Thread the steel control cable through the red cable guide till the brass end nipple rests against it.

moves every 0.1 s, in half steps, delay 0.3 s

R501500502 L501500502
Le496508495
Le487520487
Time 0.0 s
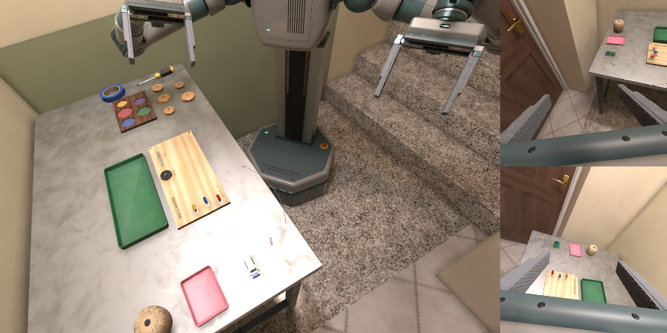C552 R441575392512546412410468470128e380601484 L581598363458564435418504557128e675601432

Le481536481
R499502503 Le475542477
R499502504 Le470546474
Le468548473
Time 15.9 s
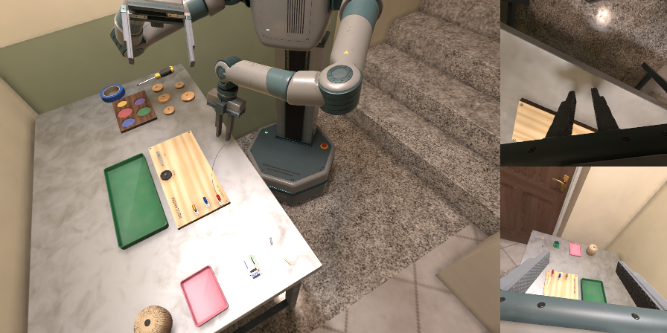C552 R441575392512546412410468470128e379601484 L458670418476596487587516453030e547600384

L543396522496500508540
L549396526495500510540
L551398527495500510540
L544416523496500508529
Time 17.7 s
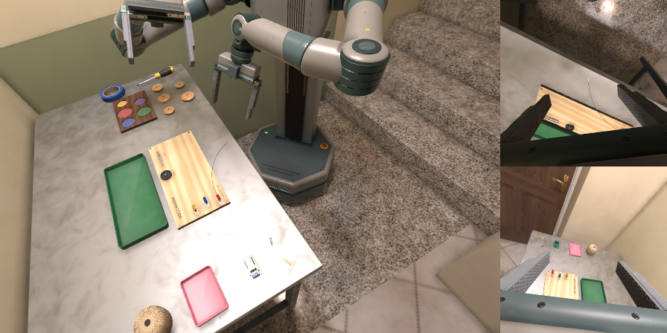C552 R441575392512546412410468470128e380601484 L470643424468593483586520453128e555583380

done
